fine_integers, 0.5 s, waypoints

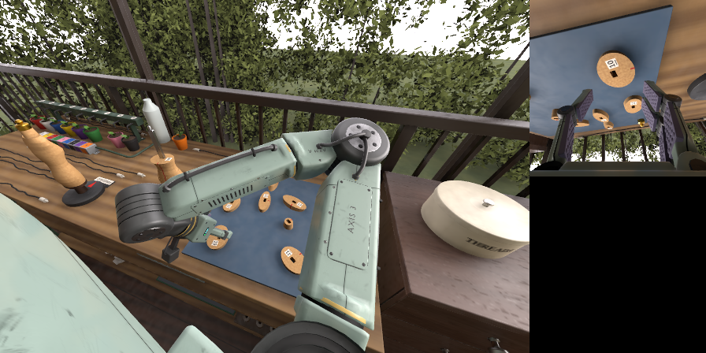R 402 312 71, 50 10 -86, -4 100 9, 72. Base. Camera 228 45 506, 64 40 -66, 53 -85 0
40206,31203,7102,-235,26164,1279,7226,0,0,0

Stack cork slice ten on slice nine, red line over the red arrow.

40001,31353,3227,-26,26159,1243,7222,9,8,0
